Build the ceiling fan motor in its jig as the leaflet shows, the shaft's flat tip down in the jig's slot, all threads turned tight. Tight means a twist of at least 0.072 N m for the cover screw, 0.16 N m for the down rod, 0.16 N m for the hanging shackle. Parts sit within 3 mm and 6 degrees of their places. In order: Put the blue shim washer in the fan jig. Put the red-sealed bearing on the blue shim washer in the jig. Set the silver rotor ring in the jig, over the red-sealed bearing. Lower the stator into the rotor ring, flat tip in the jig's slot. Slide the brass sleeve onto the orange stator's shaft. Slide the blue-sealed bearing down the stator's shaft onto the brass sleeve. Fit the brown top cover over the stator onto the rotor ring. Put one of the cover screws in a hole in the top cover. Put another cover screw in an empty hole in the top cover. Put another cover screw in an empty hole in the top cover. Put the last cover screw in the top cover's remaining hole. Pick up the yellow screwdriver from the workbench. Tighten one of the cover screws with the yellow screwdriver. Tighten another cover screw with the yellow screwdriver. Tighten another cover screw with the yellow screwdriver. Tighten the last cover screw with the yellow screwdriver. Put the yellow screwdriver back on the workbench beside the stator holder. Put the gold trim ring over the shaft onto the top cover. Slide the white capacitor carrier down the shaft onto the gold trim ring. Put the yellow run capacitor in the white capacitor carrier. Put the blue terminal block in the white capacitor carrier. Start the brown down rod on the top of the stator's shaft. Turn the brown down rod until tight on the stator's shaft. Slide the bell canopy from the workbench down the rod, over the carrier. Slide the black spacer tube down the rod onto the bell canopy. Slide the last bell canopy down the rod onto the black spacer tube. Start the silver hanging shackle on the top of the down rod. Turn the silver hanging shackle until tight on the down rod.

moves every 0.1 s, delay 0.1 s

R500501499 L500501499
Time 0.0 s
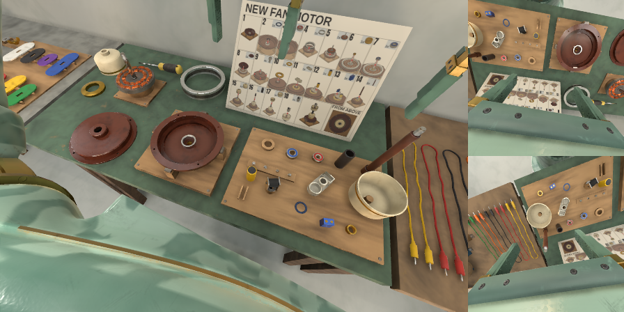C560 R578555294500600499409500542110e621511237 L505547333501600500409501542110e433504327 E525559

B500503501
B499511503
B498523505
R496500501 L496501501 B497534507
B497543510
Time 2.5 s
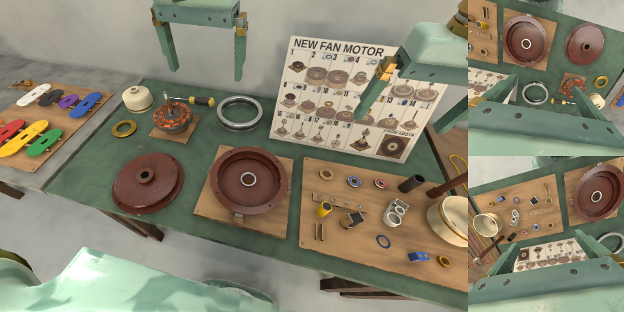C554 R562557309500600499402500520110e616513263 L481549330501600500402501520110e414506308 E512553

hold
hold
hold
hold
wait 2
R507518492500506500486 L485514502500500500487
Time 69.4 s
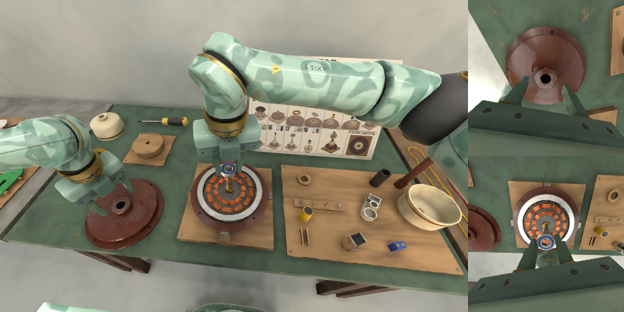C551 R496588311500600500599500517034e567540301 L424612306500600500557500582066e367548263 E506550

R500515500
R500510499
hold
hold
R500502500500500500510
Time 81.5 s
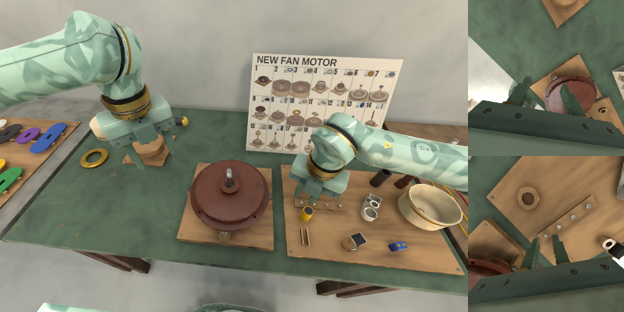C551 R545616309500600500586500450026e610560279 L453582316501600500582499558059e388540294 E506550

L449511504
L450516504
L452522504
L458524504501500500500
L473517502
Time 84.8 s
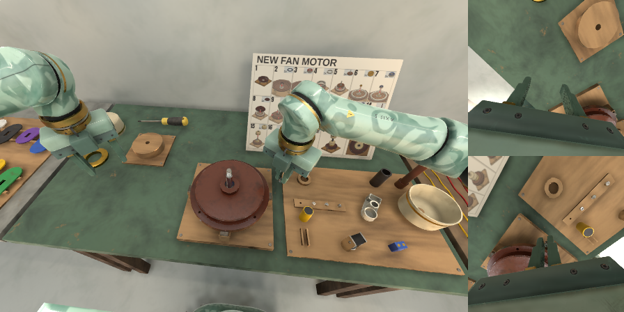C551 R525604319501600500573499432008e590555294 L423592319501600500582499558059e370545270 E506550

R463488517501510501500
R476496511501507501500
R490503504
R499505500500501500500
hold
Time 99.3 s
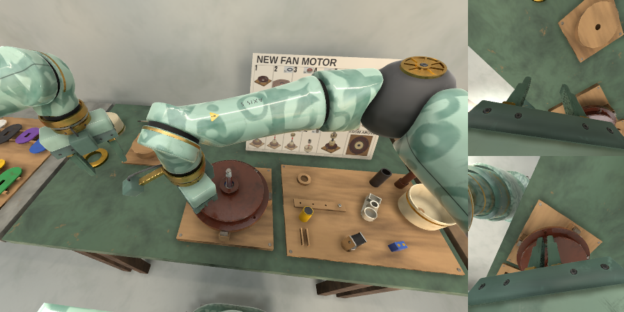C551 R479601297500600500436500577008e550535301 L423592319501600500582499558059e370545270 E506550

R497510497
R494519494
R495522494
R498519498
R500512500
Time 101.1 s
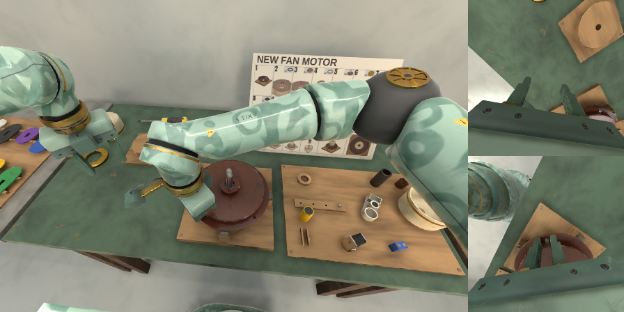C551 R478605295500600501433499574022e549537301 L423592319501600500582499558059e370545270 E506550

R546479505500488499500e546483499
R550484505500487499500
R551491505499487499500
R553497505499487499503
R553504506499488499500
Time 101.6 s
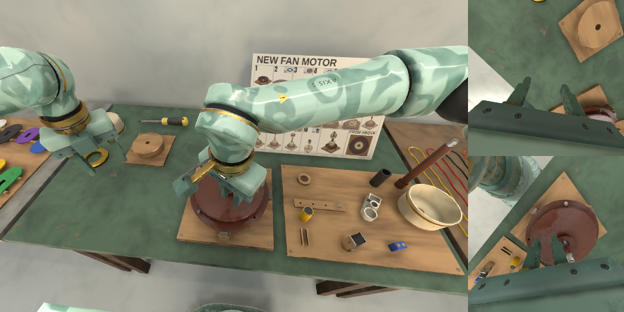C551 R500595298500600501419499558021e572529300 L423592319501600501582499558059e370545270 E506550

R552509506500488499500
R551514506500487499500
R550517505500487500500
R550518505500487500500
R550518505500488499500
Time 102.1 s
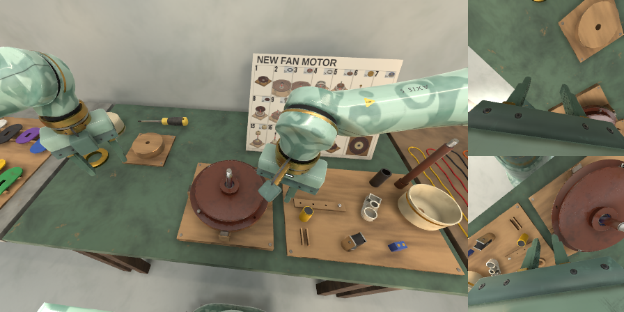C551 R527599301499600500408499538024e597528291 L423592319501600500582499558059e370545270 E506550

R550517506500488499500
R550517505500487499500
R550517505500487499500
R549518505500487499500
R547520506500488499500
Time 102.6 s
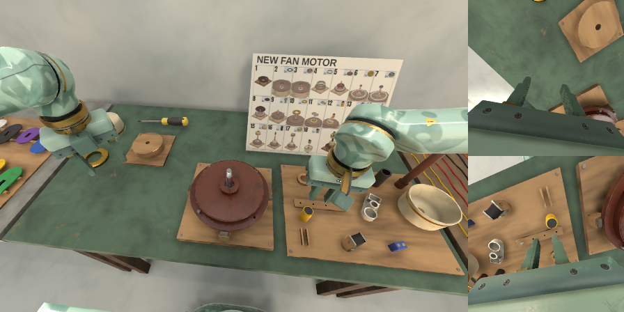C551 R555609305499600500401499514024e619531273 L423592319501600500582499558059e370545270 E506550

R542521505500488499500
R526515502
hold
R500501500
hold
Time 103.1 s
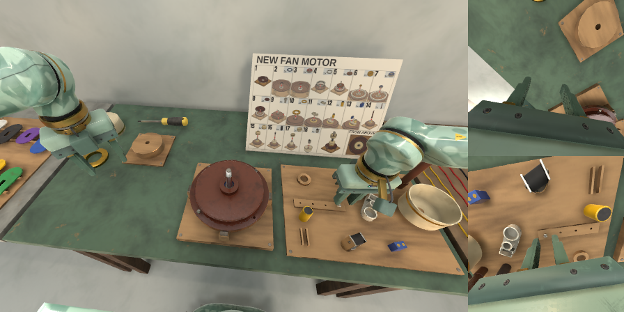C551 R569616306500600500400500501024e624533267 L423592319501600500582499558059e370545270 E506550

hold
hold
R500510496500499500496
R501518493
R501519494
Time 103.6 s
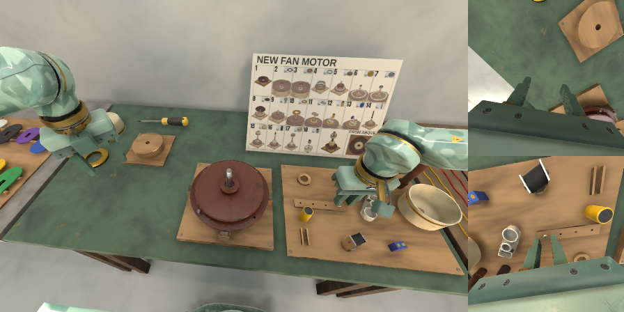C551 R570618306500600500400500500020e624534268 L423592319501600500582499558059e370545270 E506550

R501514497
R500508499
hold
hold
R500501499500500500480
hold
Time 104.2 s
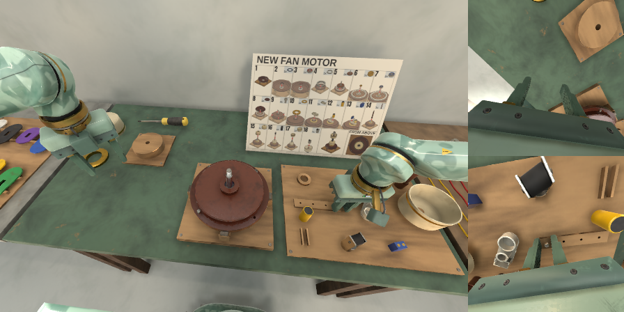C551 R570623305500600500400500500020e624537268 L423592319501600500582499558059e370545270 E506550

hold
R500501500
hold
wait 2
R499487499500498500500
R495473498500495500500
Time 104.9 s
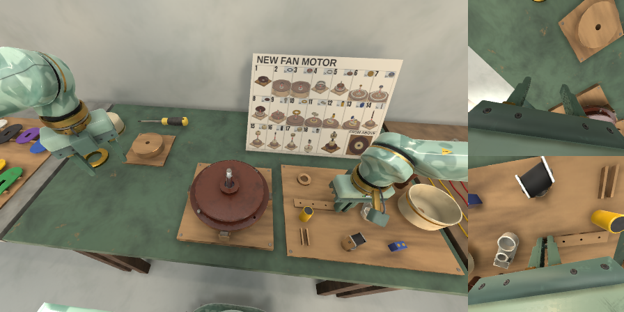C551 R570622304500600500400500500008e624537268 L423592319501600500582499558059e370545270 E506550

R480470496500491500500
R465476494500488500500
R456483493500486500500
R453488492500485500500
R452490491500485500500
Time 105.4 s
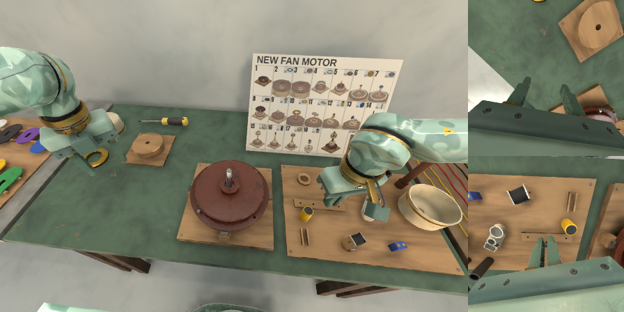C551 R553609301500600500402500478008e616529276 L423592319501600500582499558059e370545270 E506550

R451490491500485500500
R451490491500485500500
R452490491500485501500
R452490491500485501500
R452490491500486501500
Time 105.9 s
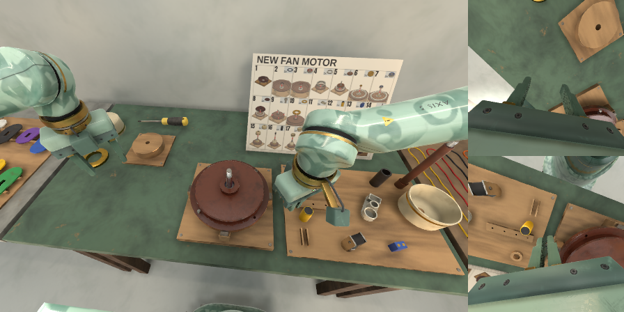C551 R528603297500600500412501452008e596525291 L423592319501600500582499558059e370545270 E506550

R452492491500486500500
R455494492500486500500
R471500495500490500500
R488505498500495501500
hold
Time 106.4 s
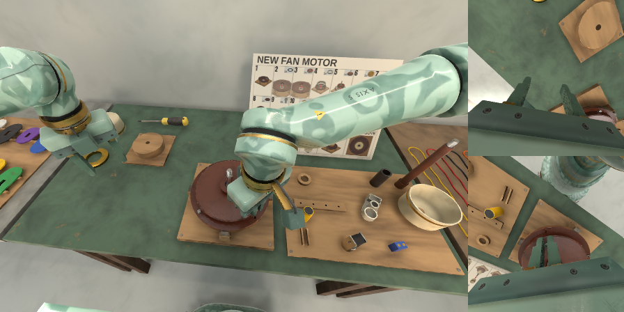C551 R510601294501600500423501437008e579524297 L423592319501600500582499558059e370545270 E506550

hold
hold
hold
R504510495
R508518492
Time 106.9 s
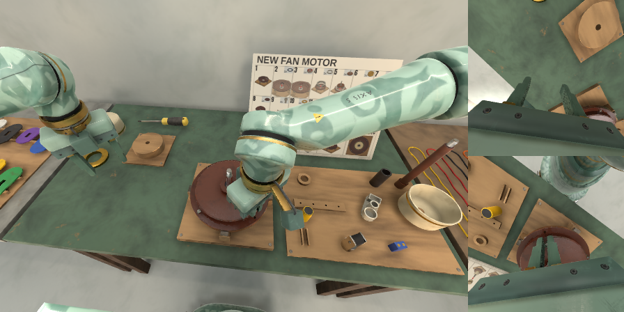C551 R510602294500600500423500436008e579525298 L423592319501600500582499558059e370545270 E506550

R506521493
R503518497
R500512499
R500505500
hold
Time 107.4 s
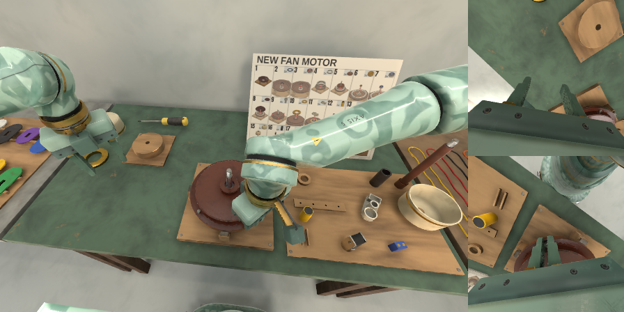C551 R512610291500600500423500436008e579529298 L423592319501600500582499558059e370545270 E506550

hold
R500502500
R500504500500500500511
hold
hold
hold
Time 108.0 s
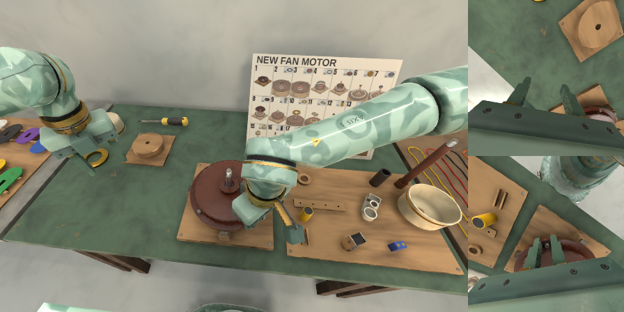C551 R512610292500600500423500436019e579530298 L423592319501600501582499558059e370545270 E506550

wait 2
R500491499500507500500
R501479499500516500503
R505471500500526500500
R510470501500534500500
R514471502500537500500
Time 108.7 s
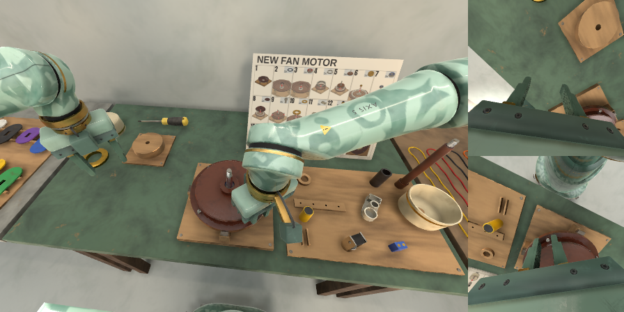C551 R513601292500600500409500459022e584525296 L423592319501600500582499558059e370545270 E506550

R517473502500538501504
R518474503500538501500
R519474502500538500500
R518474502500538500500
R518474503500538500503
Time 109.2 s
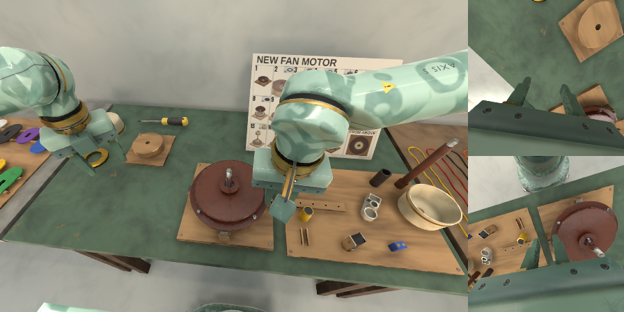C551 R521588293500600500402500520026e593521292 L423592319501600500582499558059e370545270 E506550

R520475503499538500500
R522477503499538500500
R524481503500538500500
R527486504500537500503
R530494505500537500500
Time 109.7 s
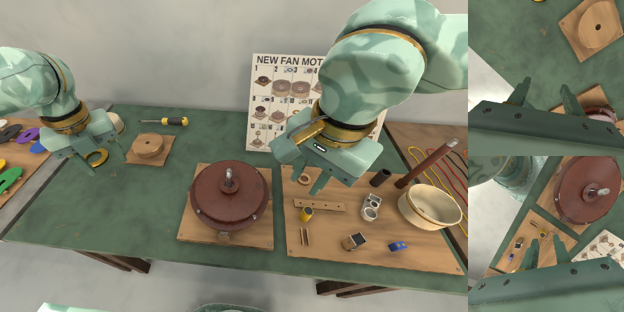C551 R532575295500600500437500578029e604517284 L423592319501600500582499558059e370545270 E506550

R531503505500538500500
R530511505500538500500
R529516505500537500504
R527519504500537500500
R526520504500538500500
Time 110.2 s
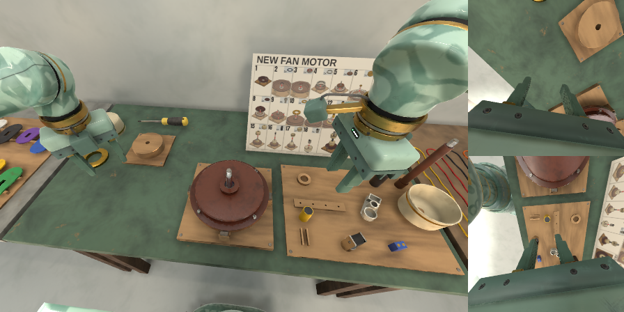C551 R549578298499600500507500600036e618524272 L423592319501600500582499558059e370545270 E506550

R525521504500538500500
R525522504500538500500
R525521504501537499500
R525521504501538499503
R525521504500538500500
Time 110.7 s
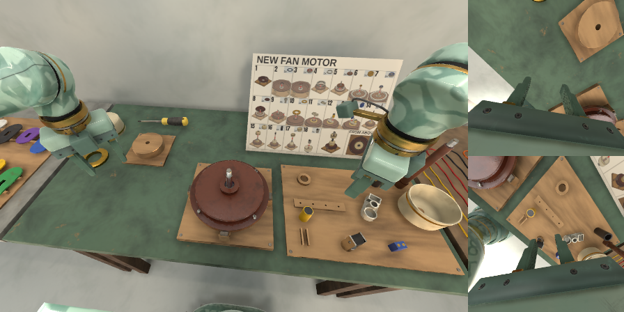C551 R562588301500600500569500572036e626532264 L423592319501600500582499558059e370545270 E506550

R526522504500538500500
R526521504500537500500
R525521504501537500500
R525521505501538500500
R525521504500538500500
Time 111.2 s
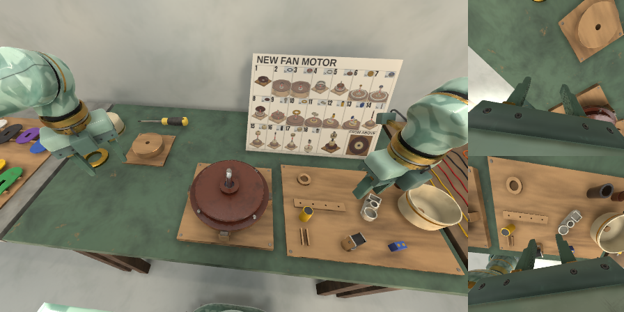C551 R575599303500600500599500512039e631540255 L423592319501600500582499558059e370545270 E506550

R525521504500538500500
R525521504500538500500
R525521504501538500500
R524520504501535500500
R515513502500522500500
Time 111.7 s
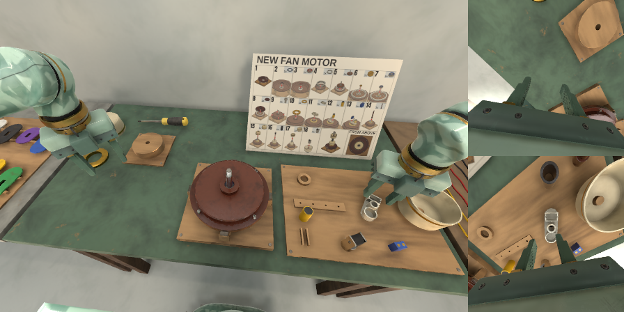C551 R587609305500600500588500452039e633544250 L423592319501600500582499558059e370545270 E506550

R506506501500508500500
hold
hold
R499500499
R499500500 B500501499
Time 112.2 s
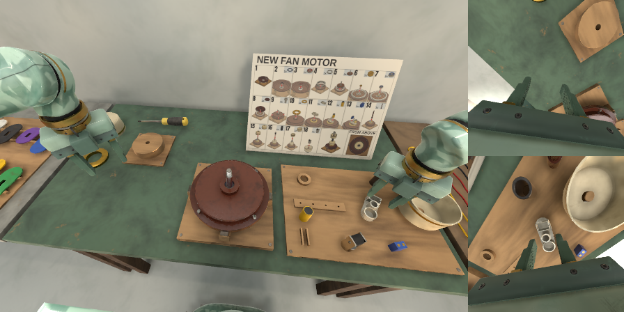C551 R591612306500600500577500436039e633545248 L423592319501600500582499558059e370545270 E506550

R499501502 B500502496
R500501503500499500500 B501504493
R500501504500498500500 B501506491
R499501506500497500500 B501508489
R498500507500497500500 B501509486
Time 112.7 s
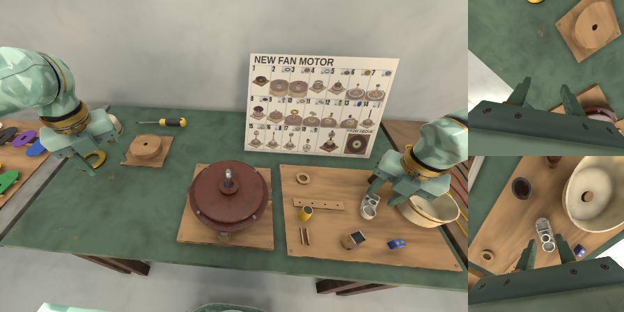C551 R591612308500600500578500437039e633545250 L423592319501600500582499558059e370545270 E506550

R499500508500497500500 B502511484
R499501509500496500500 B502512482
R498501510500496500500 B502513480
R498501510500496500500 B502513478
R499501511501496500500 B502514477
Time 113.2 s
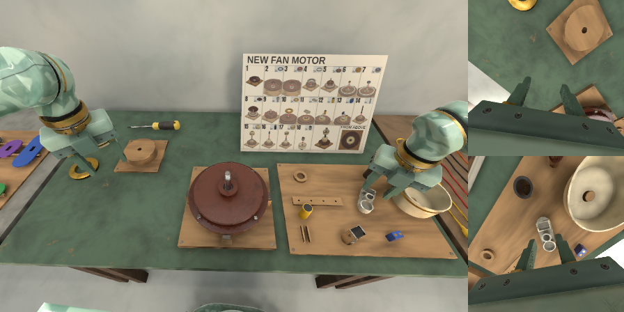C551 R590612313500600500582500443039e631545254 L423592319501600500582499558059e370545270 E506550

R498501512501495500500 B502515477
R497500512500495500500 B503516476
R497500511500495499500 B503516476
R497501511500495499500e495495510 B502516476
R497501511500495500500 B502515476
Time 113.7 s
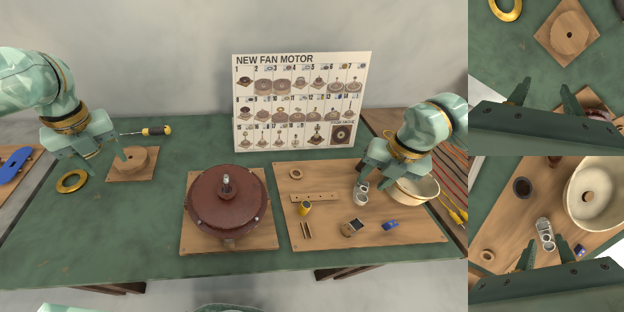C551 R589612319500600500587500451039e628545260 L423592319501600500582499558059e370545270 E506550

R497500511500495500500 B502515477
R497501511500496500500 B502514478
R497501510501496500500 B502514479
R497500508501496500500 B502513480
R498500508500497500500 B502511482
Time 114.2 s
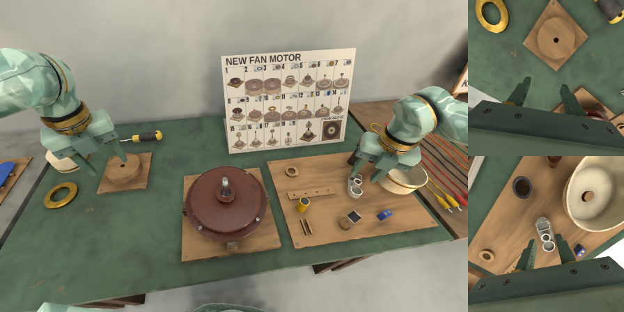C551 R587612325500600500591500458039e626545264 L423592319501600500582499558059e370545270 E506550

R497501507500497500500 B502510485
R498501506 B502509487
R498501504500498500500 B501507489
R498500503 B500505492
R500501502500499500500 B500503495
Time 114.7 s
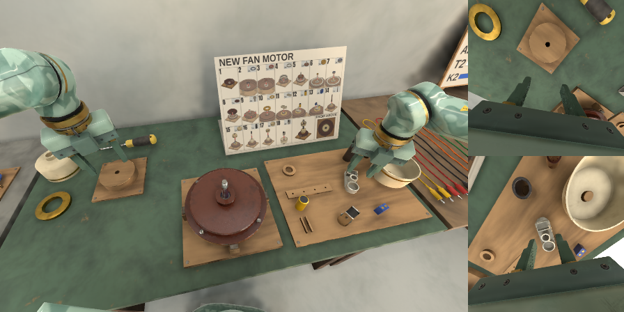C551 R586612327500600500592500461039e624545267 L423593319501600500582499558059e370545270 E506550

hold
hold
hold
hold
L498509519500486500496
L496518539499473499492
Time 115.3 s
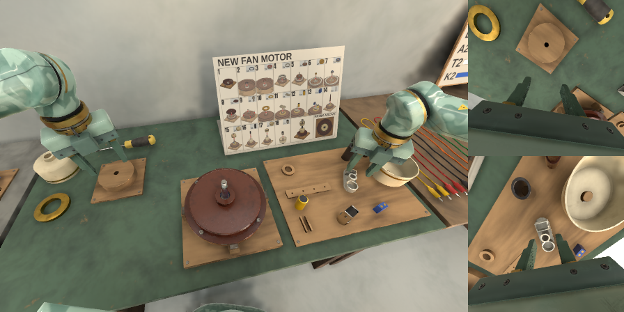C551 R586612328500600500592500462039e624545268 L423592319501600500582499558059e370545270 E506550

L496522549498467499500
L495522549499466499496
L496521548500465499500
L495521548500465499500
L496521549500466499500
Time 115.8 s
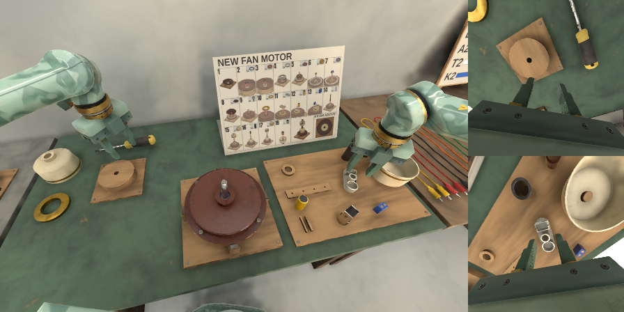C551 R586612328500600500592500462039e624545268 L420603344503600499533500594047e381551286 E506550

L496521550501466499500
L496521550501465499500
L495520547501467499500
L497513530501479500500
hold
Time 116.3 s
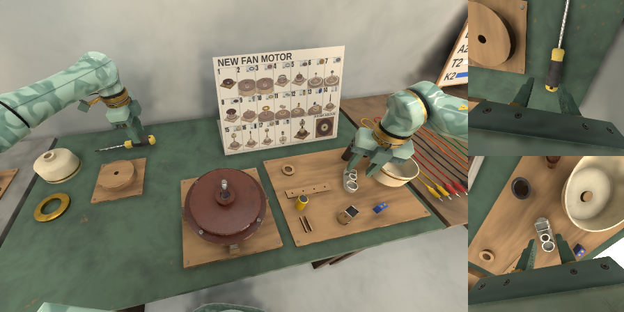C551 R586612328500600500592500462039e624545267 L418613367506600500480501598047e395555297 E506550

hold
L499500500
L500501500501500500500
L500501500
hold
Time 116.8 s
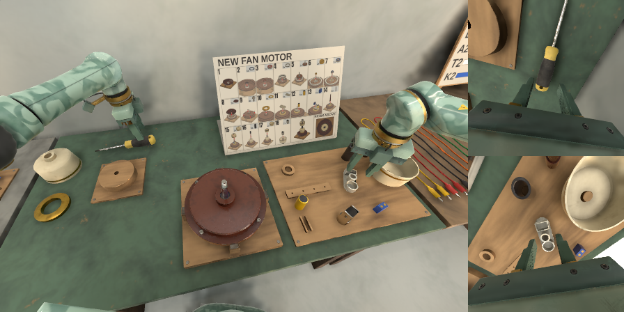C551 R586612328500600500592500462039e624545267 L418614370506600501473500596047e398555299 E506550

hold
hold
L503510499500502500500
L506519498500503500500
L505522498
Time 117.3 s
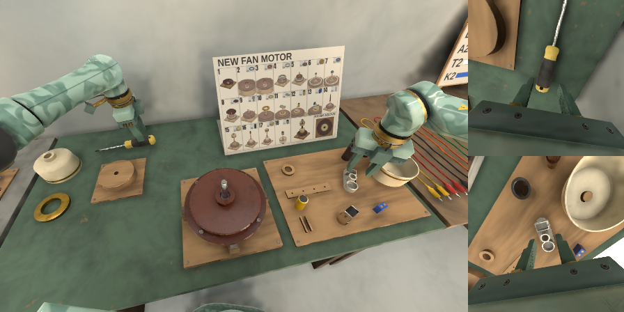C551 R586612328500600500592500462039e624545268 L418616369506600502475500597047e398556299 E506550

L503518499
L501516500
L500515500
L500510500
hold
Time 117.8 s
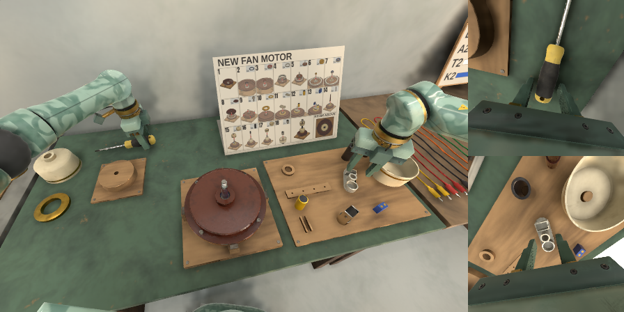C551 R586612328500600500592500462039e624545267 L419625369506600501476500597047e400560299 E506550

hold
L500500499500500500496
hold
L500501500500500500496
hold
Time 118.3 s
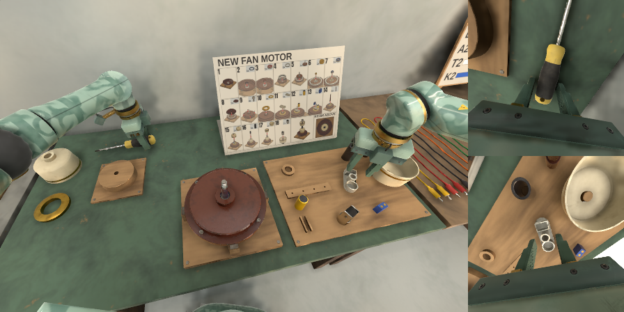C551 R586612328500600500592500462039e624545267 L419625369506600501476500597039e400561299 E506550

L500500500500500500496
L500500499
L500501499500500500496
hold
L500501500500500500496
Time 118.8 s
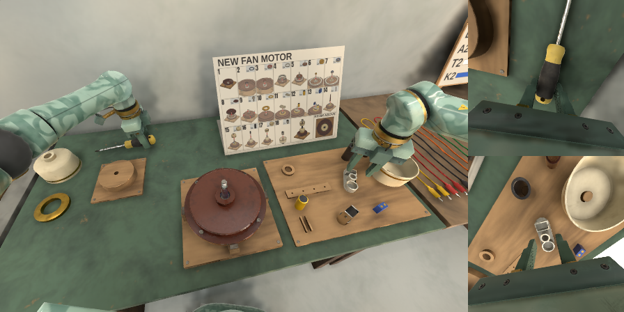C551 R586612328500600500592500462039e624545268 L419625369506600501476500597033e400561299 E506550

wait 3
L500489499
L501476500501500497500
L506462500504500485500
L512454499506501472500
L518450498508501464500e471493481
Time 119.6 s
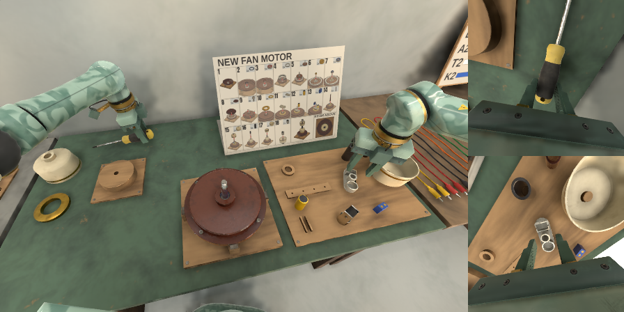C551 R586612328500600500592500462039e623545267 L420616369514599504476500597033e396558297 E506550

L523449498508501461500
L525447497508500461500
L526447496508501462500
L532453494509501462500
L540460492509501461500
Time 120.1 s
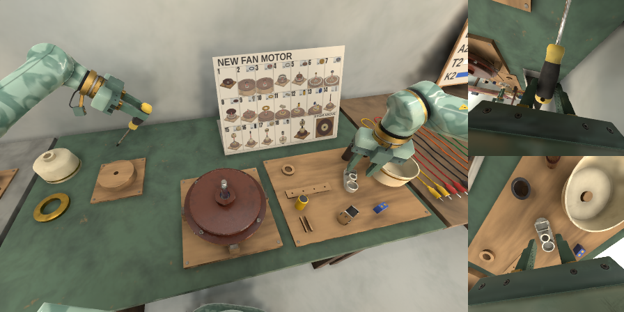C551 R586612328500600500592500462039e624545267 L432589368571569517477500597033e385558288 E506550

L546471489508501461500e507542486
L549481488508501461500e522558487
L545494489508500460500e538568486
L536503490507500463500e549566487
L520506493504499476500e537543491
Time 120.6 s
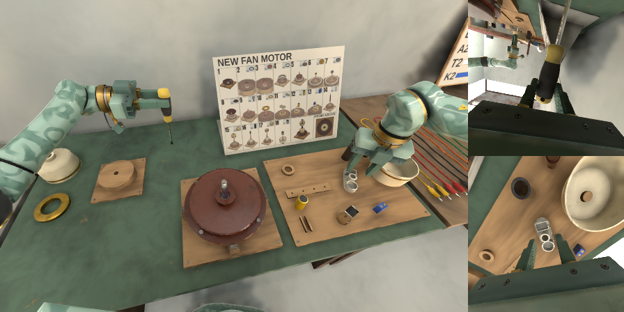C551 R586612328500600500592500462039e624545268 L455576364598506521479499598033e392581281 E506550

L508504497
L501500499501500498500
hold
hold
L500501500
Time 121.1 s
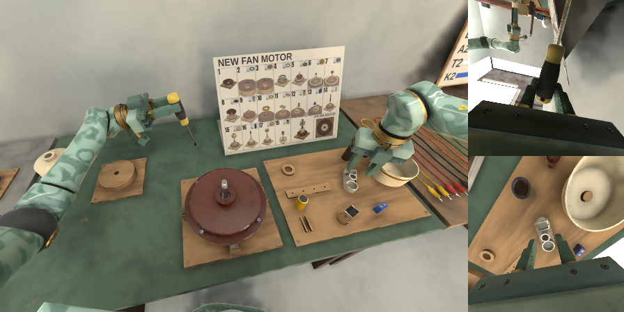C551 R586612328500600500592500462039e624545268 L460577362596484521479500598033e402592279 E506550

hold
L500504499
L500509499
L500514500e507506499
L500515500e510508499
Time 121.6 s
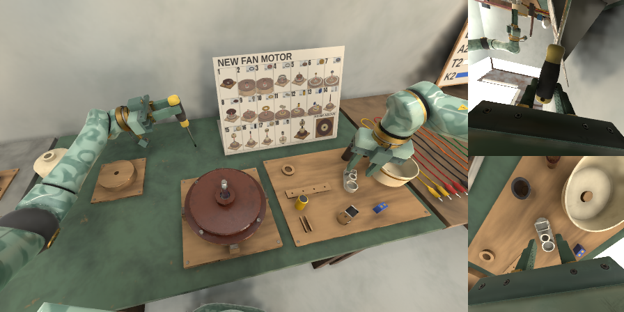C551 R586612328500600500592500462039e624545268 L460580362596484521479500598033e402592278 E506550

L501512500499500505500e505504499
L501508499497500515500e495496500
L500508499495500523500
L499508499494500525500
L500508499494500525500
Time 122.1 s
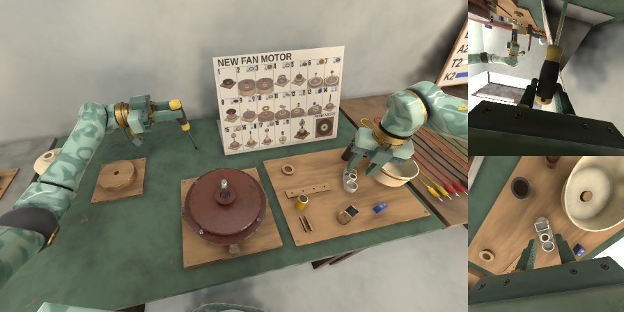C551 R586612328500600500592500462039e624545268 L460583363597506522478499598033e402592279 E506550

L500507499494500525500
L500507499494500526500
L499507499494501526496
L499506499495500526500
L498506499495500525500
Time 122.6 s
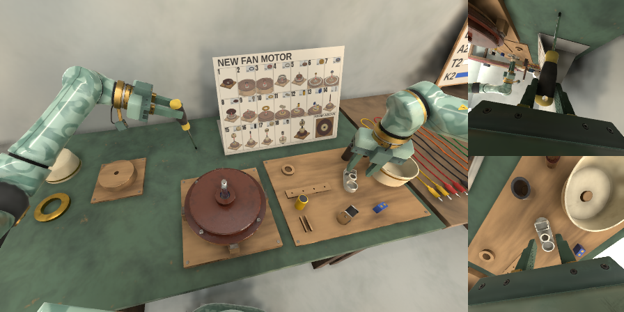C551 R586612328500600500592500462039e624545268 L460585362585549518479500598032e394579285 E506550

L498506499495500525500
L498506500495500525500
L498506499495500526500
L498507499495500526500
L497507500494500526500
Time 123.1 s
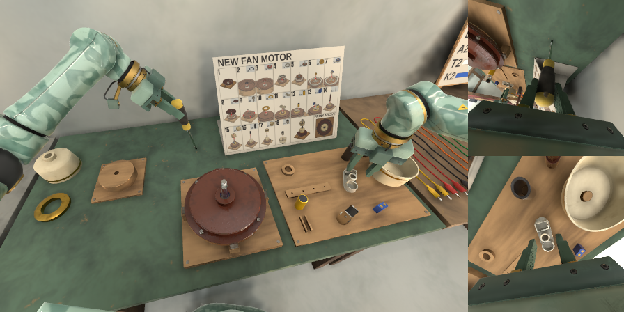C551 R586612328500600500592500462039e624545268 L459586362556582513478500598032e395565294 E506550

L497507500494500526500
L497507500495500526500
L497507499495500527500
L498507500496500521500
L498506500498500512500
